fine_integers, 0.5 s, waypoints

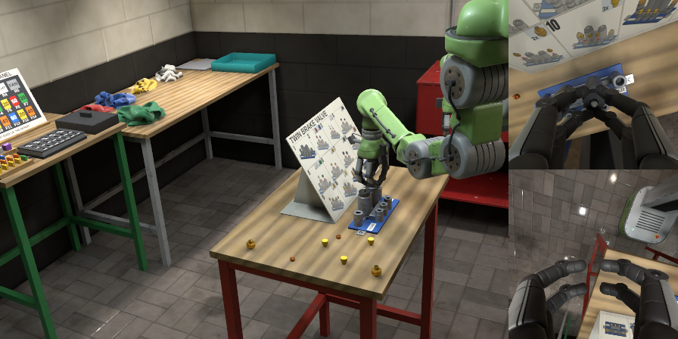R 265 -490 127, 0 0 -100, -29 96 0, 16, tips 19 -16 131, 18 16 131, -18 16 131, -18 -17 131. L 415 -114 97, 0 0 -100, -35 -94 0, 7, tips 22 10 144, 18 -13 145, -18 -4 143, -18 8 144. Base. Camera -115 1402 882, 49 -77 -41, -86 -50 -9
26535,-49045,12728,-4552,31056,26,1610,1860,-1600,13062,1842,1610,13069,-1842,1647,13067,-1842,-1655,13059,41463,-11422,9714,30905,-5503,-61,722,2182,988,14401,1842,-1334,14531,-1842,-412,14336,-1842,751,14398,0,0,0

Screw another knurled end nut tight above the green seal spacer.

26577,-49106,12687,-4554,31061,28,1605,1859,-1595,13019,1842,1650,13027,-1842,1706,13069,-1842,-1663,13038,41492,-11444,9667,31085,-4398,-84,0,1857,63,13905,1842,843,13525,-1842,836,13577,-1842,-869,13556,-7,-13,-2
